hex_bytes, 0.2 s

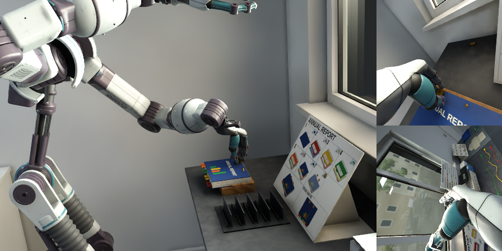R 127 3 1205, 92 1 38, 34 41 -84, 119, tips 21 -14 152, 30 130 154, 6 130 155. L 139 658 1686, 0 100 0, -59 0 -81, 19, tips 22 -37 153, 34 -76 155, 9 -77 155. Base. Camera 740, -3 28 96, 100 10 0

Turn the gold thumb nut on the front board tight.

8008008008008008000008008008008008008008008008008198168017F781374CFB07F48198018027E780380082B801800800800
